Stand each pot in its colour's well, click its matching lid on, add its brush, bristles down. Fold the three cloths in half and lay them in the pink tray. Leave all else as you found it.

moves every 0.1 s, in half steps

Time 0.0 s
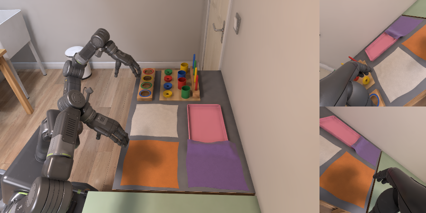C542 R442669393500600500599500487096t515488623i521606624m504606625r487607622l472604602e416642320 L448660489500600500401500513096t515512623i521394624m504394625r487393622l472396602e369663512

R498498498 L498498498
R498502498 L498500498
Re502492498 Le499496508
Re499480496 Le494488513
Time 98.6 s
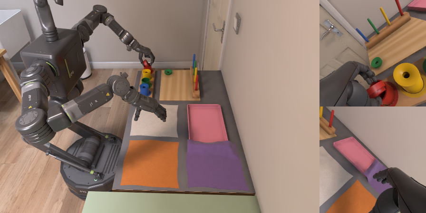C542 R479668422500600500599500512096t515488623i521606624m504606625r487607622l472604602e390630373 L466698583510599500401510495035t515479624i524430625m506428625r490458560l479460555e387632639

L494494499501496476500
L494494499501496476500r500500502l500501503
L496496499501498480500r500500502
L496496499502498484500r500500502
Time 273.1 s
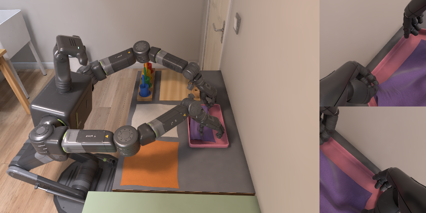C542 R550708432501600500600499506066t515510625i521602625m504581626r488581622l472581609e458666387 L554705480501600500405501531000t517452622i523442626m504450623r490457556l478459551e465648531

R500502502500498500500t500503500i500499501m500499500r500505500l500507500
R500500502t500512499i500492502m500496499r500505500l500507500
R500500502500498500500t500501500i500497500m500495500r500495500l501497500
R500504500t500503500i500494499r500490500l501489500
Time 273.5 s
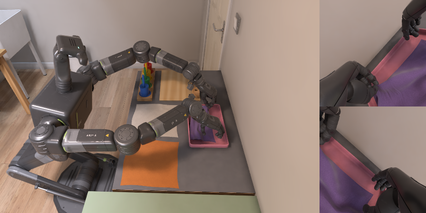C542 R550709433501600500600499507054t515518625i521597626m504576625r488580622l473582610e458666389 L554705480501600500405501531000t517452622i523442626m504450623r490457556l478459551e465648531

R498508500t500503500i500493499m500495500r500488500l500490500
R496510499t500503500i500491500m500496500r500495500l500498499
R496510497t500503500i500489500m500495500r500495500l500497500
R496510497t500503500i500489500m500497500l500496500
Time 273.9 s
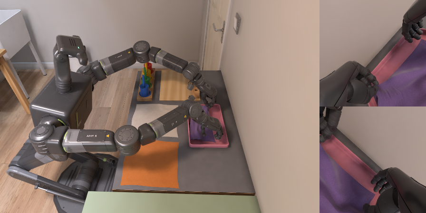C542 R551711433501600500600499507042t515520625i521584626m504570625r488571622l473576609e458668389 L554705480501600500405501531000t517452622i523442626m504450623r490457556l478459551e465648531

R496510497t500504500i500490500m500497500r500496500l500495500
R496510497t500504500i500489500l500496500
R496510497t500501500i500491500r500499500
R496508499t500510498i500496499m500497499
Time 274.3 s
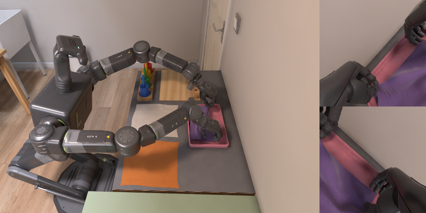C542 R550714433501600500600499507031t515524625i521572626m504568625r488568622l472571609e458669389 L554705480501600500405501531000t517452622i523442626m504450623r490457556l478459551e465648531

R496506499t500502500i500497500m500499500
R496506499t500503500i500497500m500499500
R496506497t500508498i500492499m500498500
R496506497t500498500i500498500m500501500
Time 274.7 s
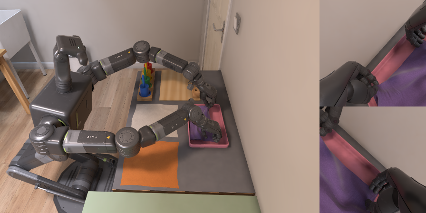C542 R550716433501600500600499507022t515530624i521568625m504566625r488568622l472570609e458670389 L554705480501600500405501531000t517452622i523442626m504450623r490457556l478459551e465648531

R496504497
hold
Rt500494501
R496502499
Rt499495501
Rt499495501
Rt500498501i500498500m500499500r500498500l500498500
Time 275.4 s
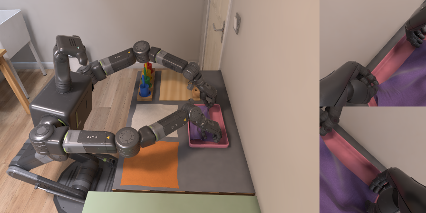C542 R550716433501600500600499507026t515527624i521568626m504568625r488568622l472570609e458671389 L554705480501600500405501531000t517452622i523442626m504450623r490457556l478459551e465649531

Rt500503500i500497500r500494500l500494500
R496504497t501510498i500494498m500497499l500494500
Rt502519494i500490497m500494498r500495500l500495500
Rt503523492i500488496m500493498r500497500l500497500
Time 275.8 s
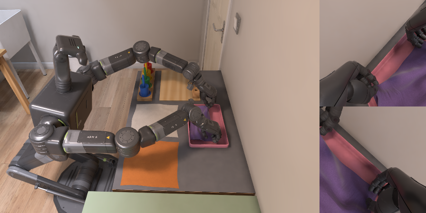C542 R550716433501600500600499507016t515533623i521563624m504566625r488563622l472565609e458671389 L554705480501600500405501531000t517452622i523442626m504450623r490457556l478459551e465649531

Rt502518493i500490497m500494498
Rt501510496m500496499r500498500l500498500
Rt500506498i500493499m500497500r500497500l500498500
Rt500502500i500495499m500498500l500497500
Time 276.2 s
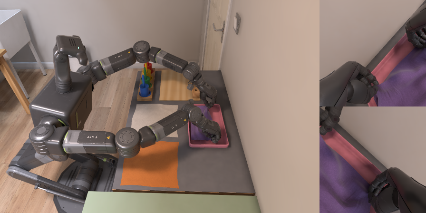C542 R551717433501600500600499507000t517546619i521558624m504560623r488559622l472562609e458671389 L554705480501600500405501531000t517452622i523442626m504450623r490457556l478459551e465649531

Ri499494499m500498500r500497500
Rt500500501i499495499m500498500r500497500l500497500
Rt500502500
Ri500495499m500498500
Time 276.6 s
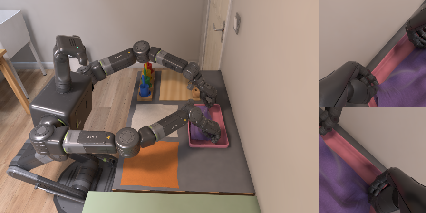C542 R551716433502600500600498507000t516544621i521557624m504559624r488556622l472558609e458671389 L554705480501600500405501531000t517452622i523442626m504450623r490457556l478459551e465649531

Rt501510496i500492497m500496499r500499500l501498500
Rm500495499
Rt502517492i499488495m500493498r500498500
Ri499488495l500499500
Rt502517491i499488495m501493497l500499500
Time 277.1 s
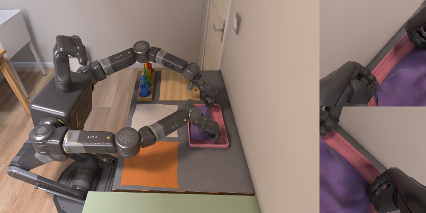C542 R551716433502600500600498507000t515549619i520555624m504557625r488554622l473556609e458671389 L554705480501600500405501531000t517452622i523442626m504450623r490457556l478459551e465649531

Ri500487495m501493497r500499500
Rt503516492l500499500
Ri499486494m500492497r500499500l500499500
Rt504516492i498486494r500499500l500498500
Rr500498500
Ri499485494m501492497
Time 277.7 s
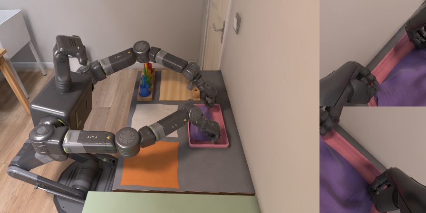C542 R551716433502600500600498507000t514550619i522554624m503556625r488552622l472553609e458671389 L554705480501600500405501531000t517452622i523442626m504450623r490457556l478459551e465649531

Ri498485494
Rt504517491
Rm501492496l500499500
Rt504518491i499485493
hold
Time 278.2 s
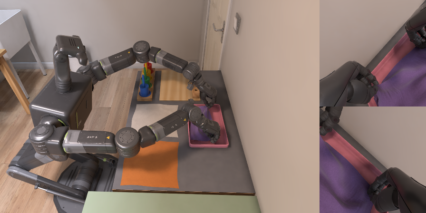C542 R551716433502600500600498507000t514550620i521554625m504556625r488551622l472553609e458671389 L554705480501600500405501531000t517452622i523442626m504450623r490457556l478459551e465649531

Rr500499500
Rm500491496
Rt504518490
R496500499
R496496497
R496492497
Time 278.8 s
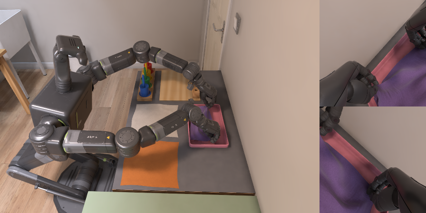C542 R551716433502600500600499507000t514550620i523553624m503556625r488550622l472552609e458671389 L554705480501600500405501531000t517452622i523442626m504450623r490457556l478459551e465649531

R496490497l500499500
R496486497i497485494
R494480497
R493474495
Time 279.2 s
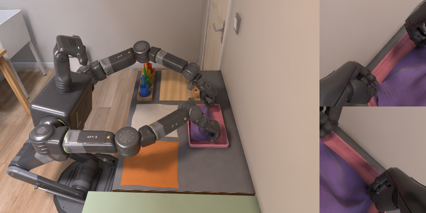C542 R550714433501600500600499507000t514551619i521553625m503555625r488550622l472551609e458669389 L554705480501600500405501531000t517452622i523442626m504450623r490457556l478459551e465648531

R491474493r500499500e501482494
R493474493t505518490i499484492m501491496
R493474495
R493476495i497485493
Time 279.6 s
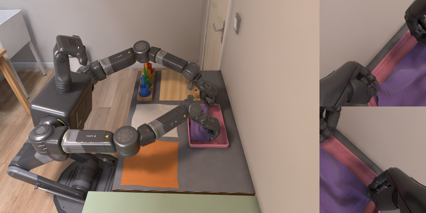C542 R549709432501600500600499507000t515555618i524547622m504553624r488549622l472551609e458666387 L554705480501600500405501531000t517452622i523442626m504450623r490457556l478459551e465648531

R493474493t504514493i496491496l500499500
R493480495t503511494
R494490497t504511494i498490495
Rr500502500l500502500
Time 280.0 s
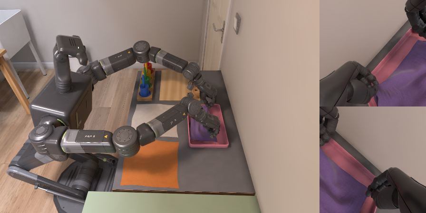C542 R549705431501600500600499507000t515557617i524547623m504552624r488549622l472551609e458664385 L554705480501600500405501531000t517452622i523442626m504450623r490457556l478459551e465648531

Ri496492496
hold
R498500500t503508496i497494498m501495498r500501500l500502500
R500504502502500502500t502496501i499500500m500500499r500504500l500505500
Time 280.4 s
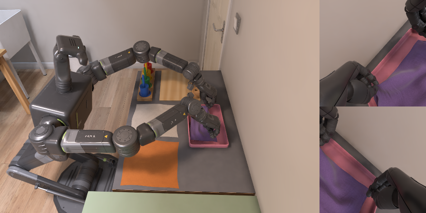C542 R549705431501600500600499507000t514558617i522548623m503552624r488551622l472553609e458664386 L554705480501600500405501531000t517452622i523442626m504450623r490457556l478459551e465648531

R501508506t500481505i501508503m500506501r500507500l500506500
R503508506500500502500t499473505i502513503m500511501r500508500l500508500
R503506506t499477506i502511504m500507502
R503506506500500502500t499473507i503514505m500509502r500508500l500507500
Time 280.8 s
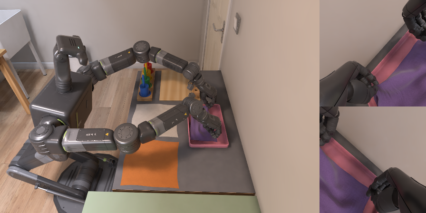C542 R550707432499600500600501507000t514554615i522548623m503554623r488558622l472560609e458665390 L554705480501600500405501531000t517452622i523442626m504450623r490457556l478459551e465648531

R501508504t499477506m500510503r500505500
R503508505500500502500t499475505i502515503m500509501r500508500l500508500
R501508504t500493501i500506500m501504500r500501500l500502500
R497510504t500492501i499509499m501507500r500506500l500506500
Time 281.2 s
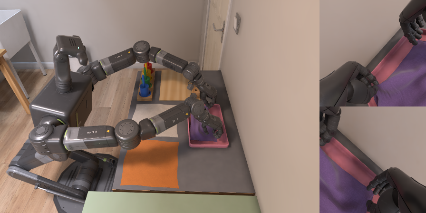C542 R551709434498600500600502507021t513528621i525565628m504564625r488567622l472569609e458665395 L554705480501600500405501531000t517452622i523442626m504450623r490457556l478459551e465648531

R496514497t501497502i499506500m500505501r500502500l501502500
R497514495t501494501i498506499m500506500r500506500l501506500
R496514497t501497501i498502499r500503500l500503500
R496514497t501496501i498503499m500505500r500504500l500505500
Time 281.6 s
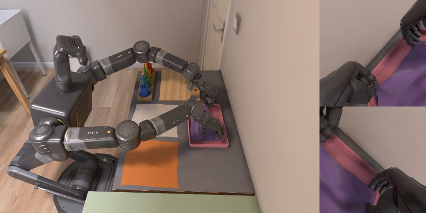C542 R551713434498600500600502507034t514522623i523572627m504571625r488572622l473574610e458667395 L554705480501600500405501531000t517452622i523442626m504450623r490457556l478459551e465648531

R496512497i499502499m500503500
R496508497
R494504499
R494504499i499500499
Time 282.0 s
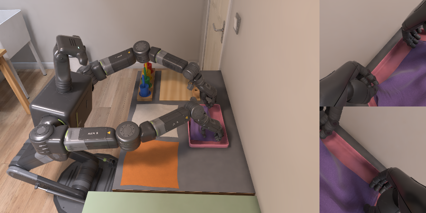C542 R551715434498600500600502507039t514520624i522574626m504574625r488574622l473577610e458669395 L554705480501600500405501531000t517452622i523442626m504450623r490457556l478459551e465648531

R496504497
R496504497
hold
R494502497t501500501
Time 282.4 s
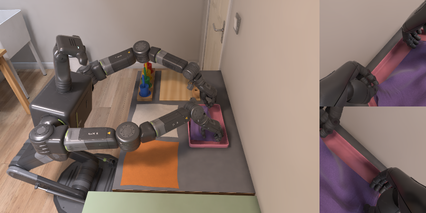C542 R551716434498600500600502507039t514520624i521573625m504574625r488574622l473577610e458669395 L554705480501600500405501531000t517452622i523442626m504450623r490457556l478459551e465648531

Ri501501501
hold
hold
Rt501503499i500498499r500496500l500496500
Rt501508499i500495499m500498500r500494500l500493500
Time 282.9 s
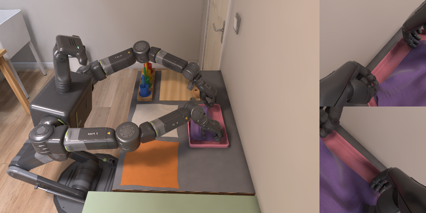C542 R551716434498600500600502507038t515520625i521573626m504574625r488574622l473576610e458669395 L554705480501600500405501531000t517452622i523442626m504450623r490457556l478459551e465649531

Rt501513498i499493499m500497500
hold
Rt501514496i500493498m500495499r500498500l500498500
Rt500507498i500495499r500497500l500497500
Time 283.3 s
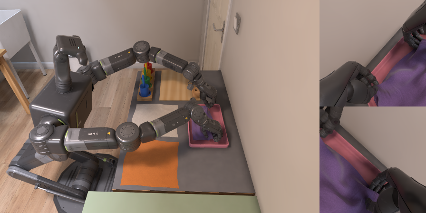C542 R551716434498600500600502507019t516534622i521566624m504570624r488568622l472570610e458669395 L554705480501600500405501531000t517452622i523442626m504450623r490457556l478459551e465649531

Rm500497500r500497500l500497500
Rt500499501r500497500l500497500
Rt500504499i500496499m500498500
Rt500504499i500497500m500498500r500498500l500498500
Rt501510497i500494499m500496500r500498500l500498500
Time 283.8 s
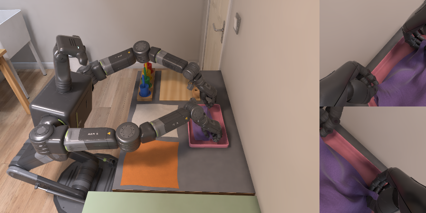C542 R551717434498600500600502507011t516537621i521562624m504565624r488564622l472565610e458670395 L554705480501600500405501531000t517452622i523442626m504450623r490457556l478459551e465648531

Ri500494499
Rt501516494i500489497m500495499r500498500l500498500
Rm500496499r500497500l500497500
Rt500508497i500493498
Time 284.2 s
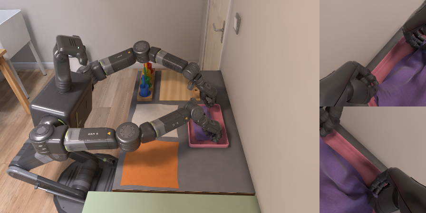C542 R551717434498600500600502507002t517543620i521559624m504562624r488561622l472563610e458670395 L554705480501600500405501531000t517452622i523442626m504450623r490457556l478459551e465648531

Rt500505499i499495499m500498500r500497500l500498500
R496500499t499502500i499496499m500499500l500498500
Rt499499501i500498500
Rt499497501m500499500r500498500l500498500
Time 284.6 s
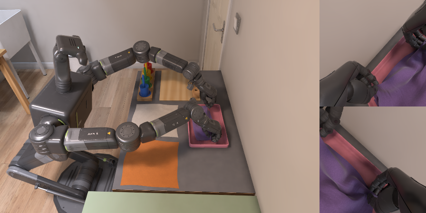C542 R551717434498600500600502507003t517542621i520559624m504561624r488558622l472560610e458669395 L554705480501600500405501531000t517452622i523442626m504450623r490457556l478459551e465648531

R496500497t500504499i500495499m500498500
Rt501515494i500490497m500495499
Rt502522489i499487495m500493498
Rt502522489i499486495l501499500
Rt502522489m501494498r500499500
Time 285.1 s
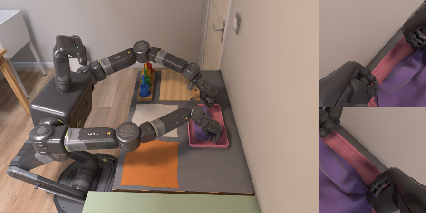C542 R551717434498600500600502507001t516543622i520558624m504559624r488556622l472558610e458669395 L554705480501600500405501531000t517452622i523442626m504450623r490457556l478459551e465649531

Rt502522489i500485495m501494498l500498500
Rt502523488m501493497r500498500
Ri499484494
Rt502524488m500493497l500499500
R496500499r500499500
R496496497
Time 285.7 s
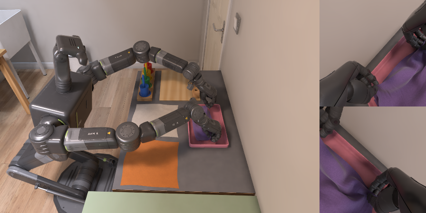C542 R551716434498600500600502507000t517542622i521557625m504558624r488554622l472556610e458669395 L554705480501600500405501531000t517452622i523442626m504450623r490457556l478459551e465649531

R494492497l500499500
R496488497t502524488m500493497
R494484497i499483493r500499500
R492478497t502524488
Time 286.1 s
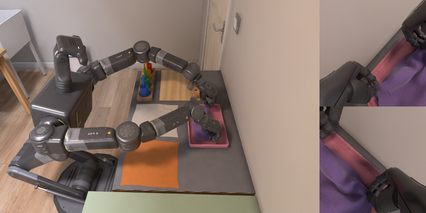C542 R551715434498600500600502507000t516543622i520558625m504557624r488554622l472555610e458669395 L554705480501600500405501531000t517452622i523442626m504450623r490457556l478459551e465648531

R491474493500498498500m501493497
R491472493500496498500
R491474493
R491474493500498498500t503524488
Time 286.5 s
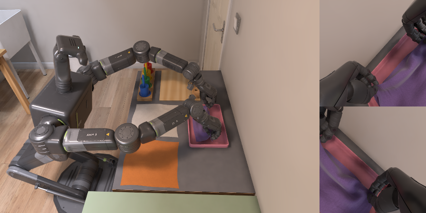C542 R550710433499600500600501508000t516543622i519558625m504557624r488553622l472555610e458667391 L554705480501600500405501531000t517452622i523442626m504450623r490457556l478459551e465648531

R491476495500498498500
R493476491500498498500
R493480493
R494488497
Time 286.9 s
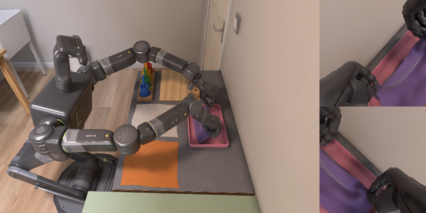C542 R549705432500600500600500510000t516543622i519558625m504557624r488553622l472555610e458665388 L554705480501600500405501531000t517452622i523442626m504450623r490457556l478459551e465648531

hold
hold
hold
hold
R492488497500498498500 L494488499
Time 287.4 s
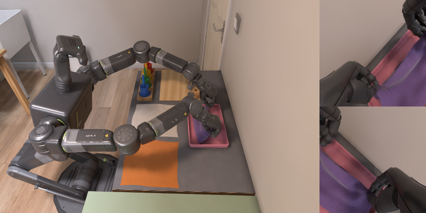C542 R549705432500600500600500510000t516543622i519558625m504557624r488553622l472555610e458665388 L554705480501600500405501531000t517452622i523442626m504450623r490457556l478459551e465648531

R488478498 L490476501500500498500
R484462498501500496500e498480484 L482460501499500496500
R480452499501500496500 L475452503
R478442497501500494500 L475444505498500498500
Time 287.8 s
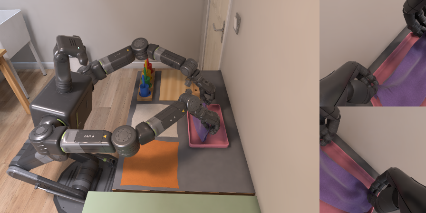C542 R547698432502600500599498510000t516543622i519558625m504557624r488553622l472555610e457661383 L551698481503600499405503531000t517452622i523441626m504450623r490457556l478459551e463645535

R478442499 L477442503499500496500
R480440497501500496500 L480440501499500496500e486470512
R484440498501500494500 L481440503499500496500
R486438496501500494500 L483438504499500496500
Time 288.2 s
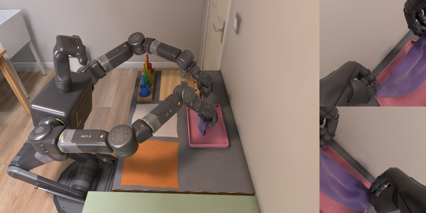C542 R544686432507600501599493511000t516543622i519558625m504557624r488553622l472555610e456656379 L548686481506600498405507531000t517452622i523441626m504450623r490457556l478459551e459639538

R488440496501500494500 L486440502501500496500
R490438497501500494500 L488436500499500494500
R490440497501500494500 L488438502499500494500
R488438498501500494500e494466503 L488438502499500496500e486478500
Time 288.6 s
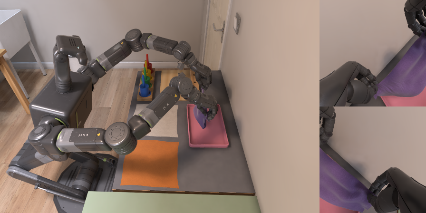C542 R542673432511599501599489510000t516543622i519558625m504557624r488553622l472555610e455651378 L545674482510599497405511531000t517452622i523441626m504451623r490457556l478459551e456635540

R486442498 L484440502499500496500
R480444497501500496500 L477444503
R472450500 L469450504501500496500
R462458501 L461456505
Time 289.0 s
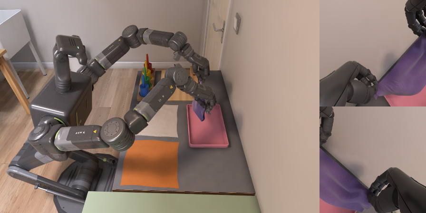C542 R538662432514599502598486511000t516543622i519558625m504557624r488553622l472555610e453645377 L541662483513599496406514531000t517452622i523441626m504451623r490457556l478459551e452630542

R453464502 L454464508
R449474503 L448474509
R445484502 L444484508e472490528
R443494502 L441494506e470492530
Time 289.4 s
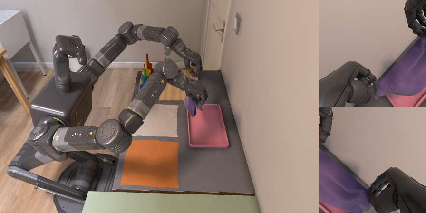C542 R530657434514599502598486511000t516543622i519558625m504557624r488553622l472555610e451642372 L533657484514599496406514531000t517452622i523441626m504451623r490457556l478459551e446628548

R443502502 L441502506e472498530
R449506503 L451506507
R462504501e494494485 L463504505
R478502499 L477502503
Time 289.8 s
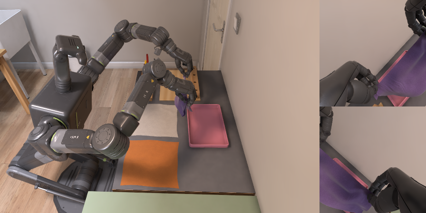C542 R519657435514599502598486511000t516543622i519558625m504557624r488553622l472555610e450642367 L522657485514599496406514531000t517452622i523441626m504451623r490457556l478459551e441628554

hold
hold
hold
hold
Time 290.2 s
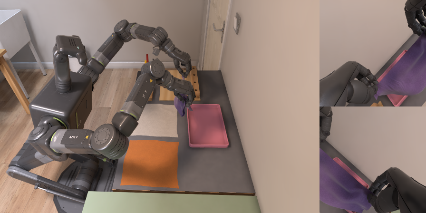C542 R517658435514599502598486510000t516543622i519558625m504557624r488553622l472555610e450641366 L520657486514599496406514531000t517452622i523441626m504451623r490457556l478459551e440628555

L498498500
R499502496504500499500 L498496498
R501510492510500499500 L501492494505498497500
R502516488514502500500 L503488490507498495500
